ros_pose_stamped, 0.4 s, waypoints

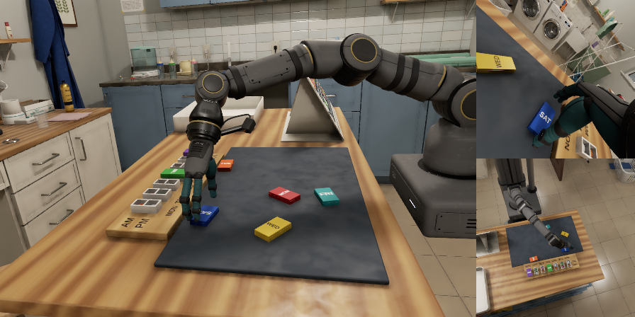R 590 272 41, 0 0 -100, 19 98 0, 76, tips 12 -5 105, 20 84 105, 5 83 105. Base. Camera 417 822 332, 17 -92 -34, -99 -16 -6
pose: {position: {x: 0.5901, y: 0.2722, z: 0.0410}, orientation: {x: -0.093, y: -0.996, z: 0.002, w: 0.000}}
gripper: {position: 0.0757}
thumb: {thumb_x: 0.0125, thumb_y: -0.0048, thumb_z: 0.1048}
index: {index_x: 0.0199, index_y: 0.0835, index_z: 0.1054}
middle: {middle_x: 0.0053, middle_y: 0.0833, middle_z: 0.1054}
base: {forward: 0.0000, left: 0.0000, turn_left: 0.000}

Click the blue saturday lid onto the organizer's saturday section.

pose: {position: {x: 0.5906, y: 0.2704, z: 0.0246}, orientation: {x: -0.088, y: -0.996, z: -0.002, w: 0.001}}
gripper: {position: 0.0667}
thumb: {thumb_x: 0.0126, thumb_y: 0.0001, thumb_z: 0.1049}
index: {index_x: 0.0199, index_y: 0.0770, index_z: 0.1055}
middle: {middle_x: 0.0052, middle_y: 0.0767, middle_z: 0.1054}
base: {forward: 0.0000, left: -0.0002, turn_left: 0.000}
